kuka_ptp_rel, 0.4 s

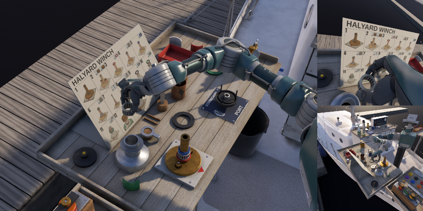R joints 95 46 -80 95 54 -103 108, 632 -239 216, 23 11 -97, 45 -89 1, 35, tips 15 21 124, 24 71 126, 6 71 125, -10 43 56, -22 42 51. Torso joints 658. Base. Camera 496 623 1094, 3 -70 -71, -100 -6 1

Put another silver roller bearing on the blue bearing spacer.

PTP_REL {A1 -0.01, A2 -0.40, A3 -0.10, A4 -0.40, A5 -0.08, A6 0.00, A7 -0.02}
GRIP(20.5)
SET_base({forward -64.5, left -74.0, turn_left -0.14})
